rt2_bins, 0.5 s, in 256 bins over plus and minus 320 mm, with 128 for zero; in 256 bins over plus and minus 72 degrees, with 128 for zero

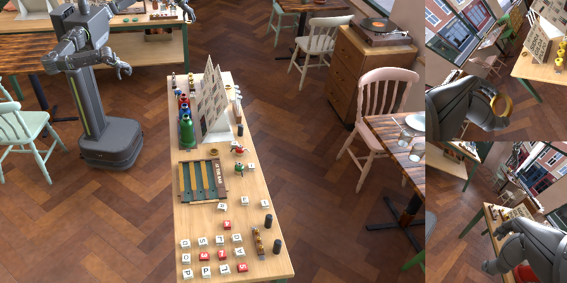R 409 -339 252, 0 0 -100, 49 87 0, 50, tips 13 8 105, 20 71 106, 6 70 105, -8 34 56, -18 32 50. L 623 384 305, 0 0 -100, -98 20 0, 43, tips 13 -12 104, 20 -69 105, 5 -68 105, -9 -36 47, -18 -35 43. Base. Camera 1267 -1994 1312, -15 73 -66, 98 19 -1

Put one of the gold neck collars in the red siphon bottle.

0 128 129 128 128 128 128 95 128 128 128 128 128 128 128 128 128 128 128 128 128 128 128 128 129 128 128 128 128 165 128 128 128 128 128 128 128 128 128 128 128 128 128 128 128 140 109 132
